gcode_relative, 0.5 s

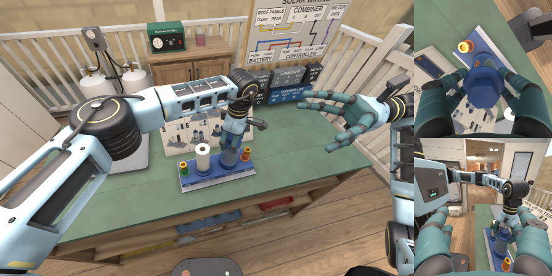R 391 -265 1235, -9 99 -7, 99 9 6, 112, tips 19 -66 131, 19 66 131, -19 66 131, -19 -66 131. L 490 -106 1041, 1 -1 -100, -87 49 -1, 51, tips 21 33 131, 19 -34 131, -19 -36 131, -19 38 131. Base. Camera 131 -6 1486, 65 -2 -76, -3 -100 0

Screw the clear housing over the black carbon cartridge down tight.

T1 G91 G1 X0.0 Y-0.1 Z-0.1
T2 G91 G1 X0.0 Y-0.3 Z-0.1 A0.4 B0.2 C-2.4 S33.0
T2 M100 (thumb) 1.1 3.1 0.3
T2 M100 (index) 1.0 -4.1 0.6
T2 M100 (middle) 1.0 -4.3 0.8
T2 M100 (ring) 1.0 3.4 0.7
